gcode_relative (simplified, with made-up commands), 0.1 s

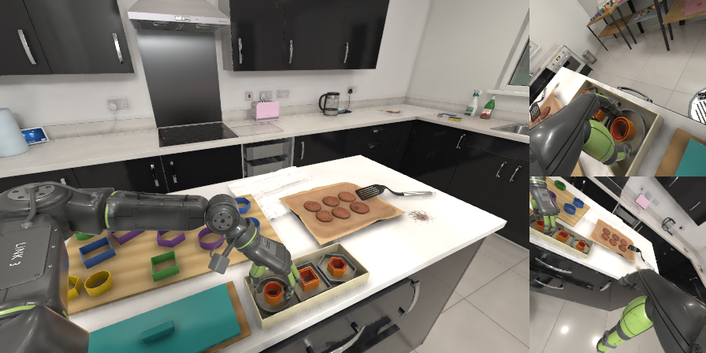R 449 -230 1198, 0 0 -100, 76 65 0, 96, tips 15 -12 123, 21 106 124, 4 106 125, -13 107 122, -28 104 102. L 397 206 978, 0 -1 -100, -43 90 0, 47, tips 15 -16 124, 24 -78 125, 6 -78 125, -10 -41 60, -22 -40 55. Base. Camera 101 48 1441, 76 46 -46, 52 -86 0

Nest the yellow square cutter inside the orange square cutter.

T2 G91 G1 X0.6 Y0.9 Z7.3 A0.0 B0.0 C0.0 S52.7
T2 M100 (little) 0.2 0.6 0.9
